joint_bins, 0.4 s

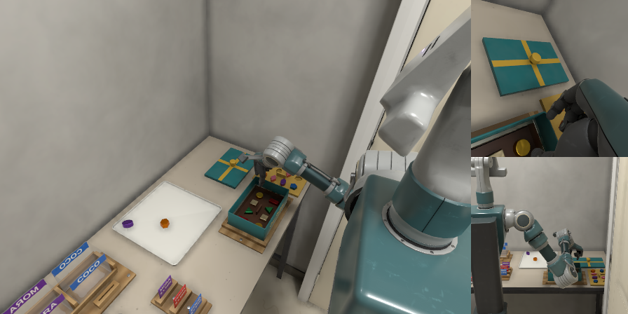R joints -16 33 24 118 10 -87 48, 376 -469 915, 0 0 -100, 56 -83 0, 26, tips 15 18 124, 15 75 126, 7 43 74, -10 40 66, -21 40 59. Torso joints 787. Base. Camera 170 287 1628, 29 -72 -63, -92 -40 4

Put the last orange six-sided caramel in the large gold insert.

175 118 75 115 98 109 143 69 128 128 128 128 128 128 128 128 128 128 128 128 129 127 129 128 128 128 128
